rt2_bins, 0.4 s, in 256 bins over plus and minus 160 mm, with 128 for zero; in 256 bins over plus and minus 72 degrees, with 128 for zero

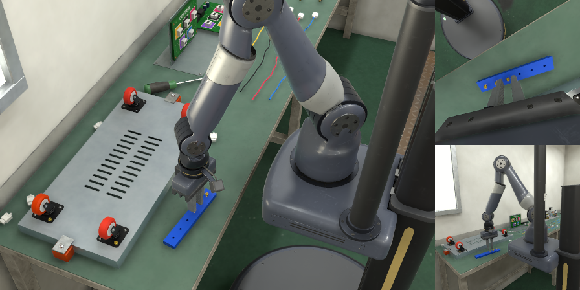R 318 187 19, 0 0 -100, 21 98 0, 18. Base. Camera -57 944 1049, 27 -66 -70, -92 -39 0

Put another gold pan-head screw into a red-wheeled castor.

0 128 128 112 128 128 128 214 128 128 128
